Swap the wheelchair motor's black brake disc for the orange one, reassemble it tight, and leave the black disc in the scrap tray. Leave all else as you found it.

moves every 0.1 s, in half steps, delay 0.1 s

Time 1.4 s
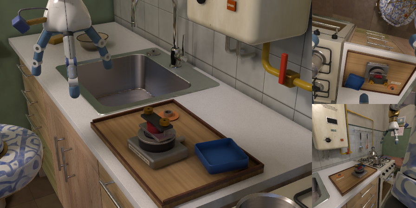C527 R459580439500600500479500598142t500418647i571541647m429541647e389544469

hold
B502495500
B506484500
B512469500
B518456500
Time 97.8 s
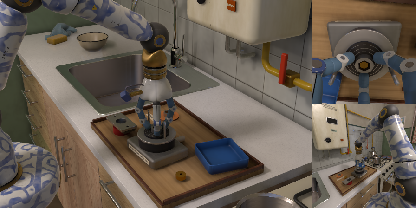C527 R498645500500600500495500600032t500476647i521512647m479512647e430547473

Rt500502498i496498497m504498497
Rt500505496i492495494m509495494
Rt500507495i489494493m512494493
Rm511494495
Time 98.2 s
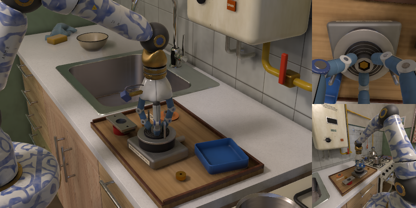C527 R498645500500600500495500600026t500479647i518510647m482510647e430547473

Rm510495495
hold
hold
R500484500
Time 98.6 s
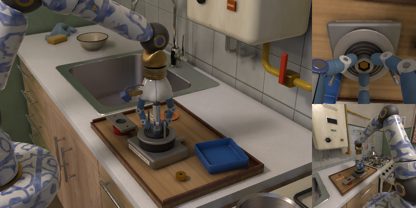C527 R498645500500600500495500600025t500480646i518510646m482510646e430547473

R500468500
R500456500
R500452500
R500448500
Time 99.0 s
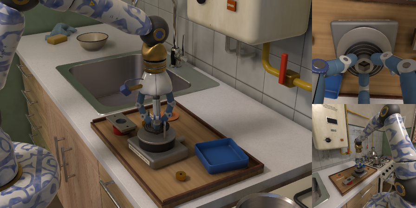C527 R498639500500600500495500600025t500480646i518510646m482510646e428546473

R504438498
R514422495
R530412491
R557428483
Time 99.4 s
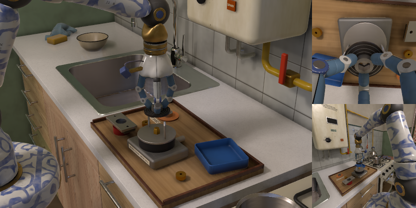C527 R499626500500600500495500600025t500480646i518510646m482510646e425544473

R583456476
R597500472
R597534472
R591560474
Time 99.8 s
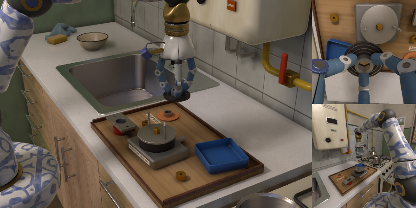C527 R514616496500600500495500600025t500480646i518510646m482510646e437550472

R585574476
R577584479
R567590481
R553594484
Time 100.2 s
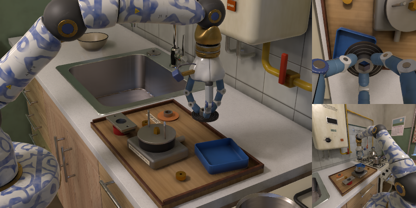C527 R532630491499600500495500600025t500480646i518510646m482510646e453564472

R540592488
R522574493
R510552498
R502526498
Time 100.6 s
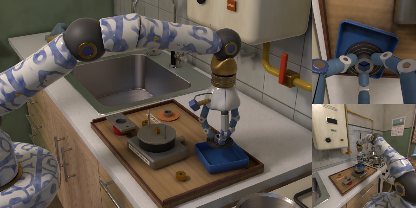C527 R541647488499600500495500600025t500480646i518510646m482510646e462575472

hold
hold
R500500500500500498500
hold
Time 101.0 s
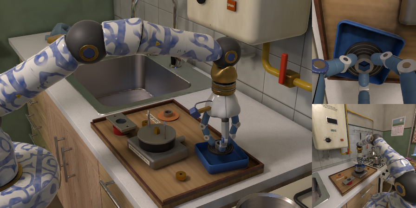C527 R541651488500600500495500600025t500480646i518510646m482510646e462575472

R500498500
hold
hold
R500510502498500502500
R502522504
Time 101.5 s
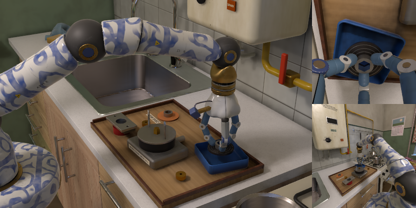C527 R541651488501600500495500600025t500480646i518510646m482510646e462575472

R502530504498500502500
R500532502
R500530500
R500526500t500505498i492497497m507495497
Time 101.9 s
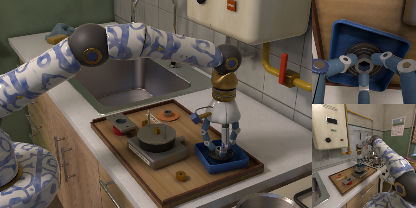C527 R541655489499600499495501600025t500480646i518510646m482510646e464578473

R500514500t500502499i497499499m502498499
Rt500499500i501500500m500501500
Rt500499500i501501500m499501500
Rt500498500i502501500m498501500
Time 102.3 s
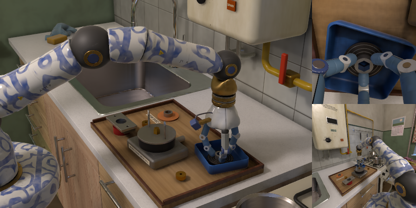C527 R541660489499600499495501600027t500478646i519510646m481510646e464579472

Rt500498500i502501500m498501500
Ri502501500
Rm498501500
Rm498501501
Rm498502501
Ri502501501
R500500500
Ri501500501
Ri501500500m498501501
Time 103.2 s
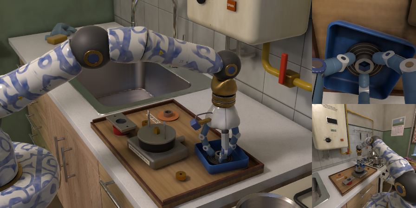C527 R541659489499600499495501600032t500476646i521512646m479512646e464579472

hold
R500498500
R500482500
R498460502i499500500
R494430510i500501500
R489414523t500499500
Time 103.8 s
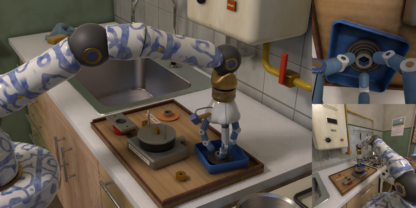C527 R541654489499600499495501600033t500476646i521512646m478513647e464577473

R474422549
R461442574
R452466592
R448486598
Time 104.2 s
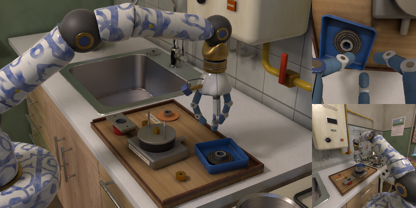C527 R535640501500600499495501600034t500475646i522512646m478513647e459570477

R448504600502500500500
R450512598
R450518596
R448524598
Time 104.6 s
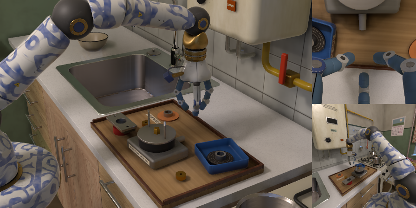C527 R524640521500600499495501600034t500475646i522512646m478513647e453565485

R448530598502502500500
R450532596
R452534590
R458536582
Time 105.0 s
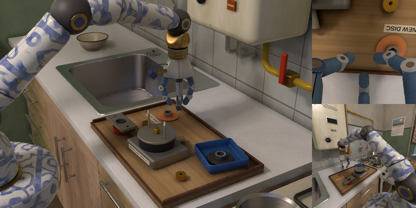C527 R514647542500600500496500600034t500475646i522513646m478513647e450565494

R471534557
R483528533
R493516512
hold
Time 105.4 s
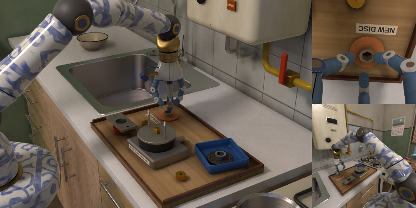C527 R508653552500600500496500600034t500475646i522513646m478513647e450568500

hold
hold
R498508502
R496516504
R496522504
